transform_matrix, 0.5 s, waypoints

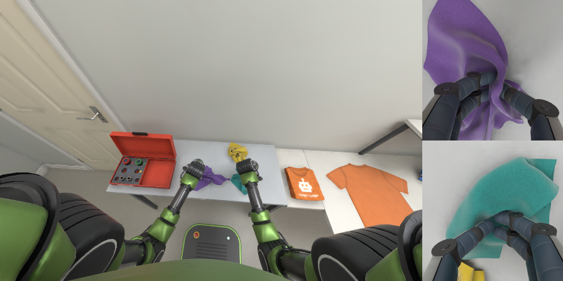R 464 -187 33, 0 0 -100, -71 71 0, 0, tips 0 -6 145, 12 10 146, -12 7 146. L 449 111 26, 0 0 -100, 100 8 0, 0, tips 0 8 143, 12 -5 145, -12 -2 144. Base. Camera 106 6 881, 59 5 -81, 8 -100 0
right matrix: -0.709 -0.705 -0.002 0.464 -0.705 0.709 -0.003 -0.187 0.004 -0.001 -1.000 0.033; gripper: 0.000; thumb: 0.000 -0.006 0.145; index: 0.012 0.010 0.146; middle: -0.012 0.007 0.146
left matrix: -0.079 0.997 -0.002 0.449 0.997 0.079 -0.003 0.111 -0.003 -0.002 -1.000 0.026; gripper: 0.000; thumb: 0.000 0.008 0.143; index: 0.012 -0.005 0.145; middle: -0.012 -0.002 0.144
base: 0.000 0.000 0.000

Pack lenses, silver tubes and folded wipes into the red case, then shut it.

right matrix: -0.709 -0.705 -0.002 0.464 -0.705 0.709 -0.003 -0.187 0.004 -0.001 -1.000 0.032; thumb: 0.000 -0.007 0.145
left gripper: 0.073; thumb: 0.000 0.046 0.145; index: 0.012 -0.045 0.147; middle: -0.012 -0.045 0.147
